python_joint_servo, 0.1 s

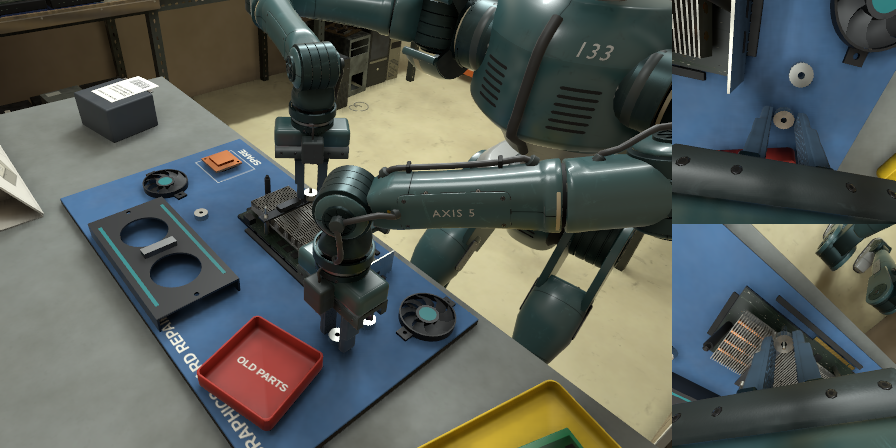R joints 97 57 -98 124 -88 87 -162, 371 -212 68, 0 -1 -100, -75 66 0, 21. L joints 98 6 -111 70 105 -74 56, 520 4 27, 0 1 -100, 7 100 1, 27. Torso joints 299. Base. Camera 833 283 544, -57 -53 -63, -71 70 5
right.servo_j([1.702, 0.994, -1.714, 2.164, -1.530, 1.510, -2.833])
right.gripper.move(0.021)
left.servo_j([1.717, 0.110, -1.944, 1.222, 1.836, -1.297, 0.975])
left.gripper.move(0.027)
torso.move(0.299)
base.move(0.000, 0.000, 0.000)

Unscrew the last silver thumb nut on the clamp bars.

right.servo_j([1.699, 0.994, -1.711, 2.164, -1.531, 1.511, -2.883])
right.gripper.move(0.036)
